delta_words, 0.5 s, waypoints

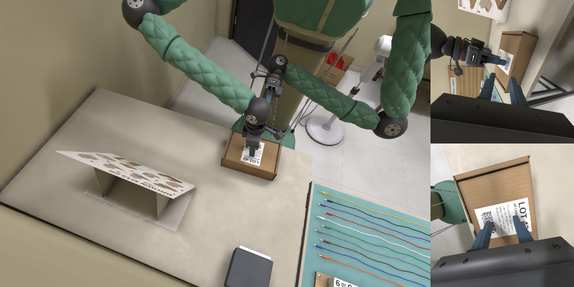R 192 756 462, 13 99 -6, -30 -2 -95, 46. L 237 699 605, -28 42 -87, 13 91 40, 30. Base. Camera 1641, 4 84 53, 100 -5 0

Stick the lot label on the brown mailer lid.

R down 11 near 1 tipaway 0 open 1 L right 0 tipaway 0 B500500500
